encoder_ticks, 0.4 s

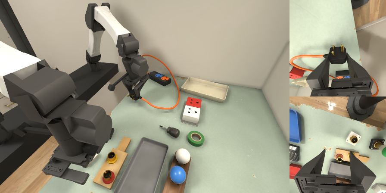R joints 1 26 93 59 91 -3, 399 -302 101, 1 -2 -100, -6 100 -2, 75. L joints 30 37 84 64 108 96, 417 109 68, 9 31 -95, -91 41 5, 52. Camera 659 -426 466, -26 77 -59, 95 29 -3
2055,2349,3112,2724,3085,2013,75,2388,2471,2999,2776,3279,3141,52

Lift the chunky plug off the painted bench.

2085,2337,3046,2801,3025,2020,75,2342,2323,3095,2709,3176,2848,42
